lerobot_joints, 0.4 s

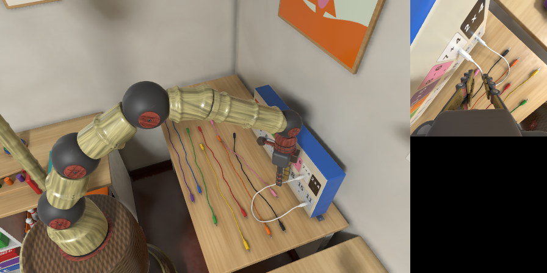R joints 14 31 20 69 -1 56 45, 723 -181 138, 6 -4 -100, -85 -53 -3, 24. Torso joints 72. Camera 242 -584 989, 29 62 -72, 88 -48 -6
{"j1.pos": 14.2, "j2.pos": 30.5, "j3.pos": 19.7, "j4.pos": 69.3, "j5.pos": -1.4, "j6.pos": 56.3, "j7.pos": 44.7, "grip.pos": 18, "t1.pos": 71.8}

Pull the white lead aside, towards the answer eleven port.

{"j1.pos": 12.1, "j2.pos": 31.3, "j3.pos": 22.0, "j4.pos": 70.5, "j5.pos": -4.7, "j6.pos": 52.1, "j7.pos": 75.2, "grip.pos": 18, "t1.pos": 71.8}
